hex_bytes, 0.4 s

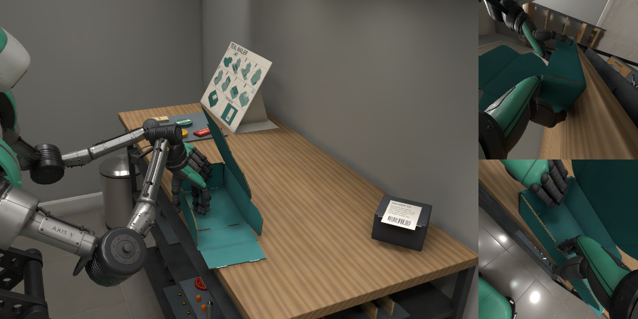R -145 638 1079, -24 95 -19, 75 31 58, 46, tips 15 41 124, 21 103 125, 5 103 125, -13 102 121, -28 102 104. L -108 646 1252, 67 73 -10, -29 39 88, 27, tips 15 -29 124, 21 -70 125, 4 -73 125, -13 -75 122, -28 -77 109. Base. Camera 1452, 0 42 91, 100 -1 0

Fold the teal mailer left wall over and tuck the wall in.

80080080080080080083380080080080080080080080080080080080080080080081D80B8276627FC946BD87FE7D180080D7FB800800800800800800800800800800800802803
